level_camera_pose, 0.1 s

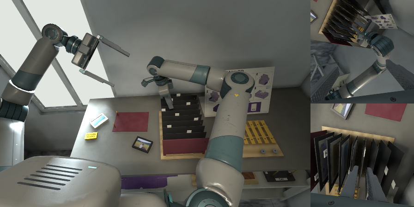R 41 688 613, 25 97 -4, -2 4 100, 23. L -174 399 561, 84 52 -17, 48 -55 69, 128. Base. Camera 907, -5 74 67, 100 6 0
R510672403525597496498504600023 L456600390584552483548445569128 B500500500

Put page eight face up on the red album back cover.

R511675403525597497498504600023
